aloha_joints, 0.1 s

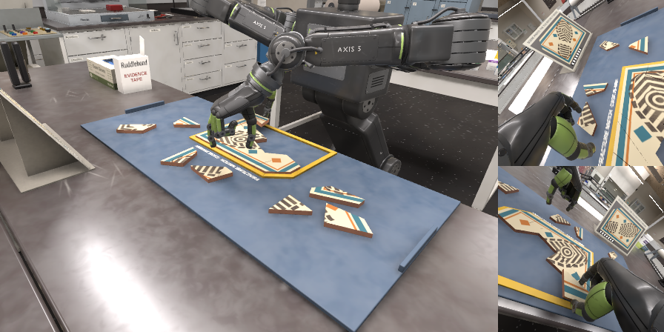R joints 110 14 -108 139 59 -95 132, 339 -27 46, 11 0 -99, 99 -8 11, 18, tips 15 24 124, 15 69 125, 7 45 63, -10 43 56, -22 42 51. L joints 107 42 -107 93 95 -47 11, 560 137 86, 1 0 -100, -76 64 0, 42, tips 15 -8 124, 16 -86 126, 6 -43 74, -10 -40 66, -22 -39 60. Torso joints 402. Base. Camera 951 663 399, -56 -66 -49, -77 63 2
[1.872, 0.741, -1.871, 1.631, 1.657, -0.828, 0.197, 0.44, 0.015, -0.008, 0.124, 0.016, -0.086, 0.126, 0.006, -0.043, 0.074, -0.010, -0.040, 0.066, -0.022, -0.039, 0.060, 1.912, 0.237, -1.878, 2.431, 1.034, -1.665, 2.308, 0.19, 0.015, 0.024, 0.124, 0.015, 0.069, 0.125, 0.007, 0.045, 0.063, -0.010, 0.043, 0.056, -0.022, 0.042, 0.051, 0.402, 0.000, 0.000, 0.000]

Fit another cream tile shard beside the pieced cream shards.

[1.873, 0.740, -1.871, 1.634, 1.653, -0.828, 0.204, 0.44, 0.015, -0.007, 0.124, 0.016, -0.086, 0.126, 0.006, -0.044, 0.074, -0.010, -0.040, 0.065, -0.021, -0.039, 0.060, 1.913, 0.243, -1.879, 2.434, 1.032, -1.664, 2.306, 0.03, 0.015, 0.035, 0.122, 0.016, 0.057, 0.123, 0.007, 0.044, 0.063, -0.010, 0.043, 0.056, -0.021, 0.041, 0.052, 0.402, 0.000, 0.000, 0.000]
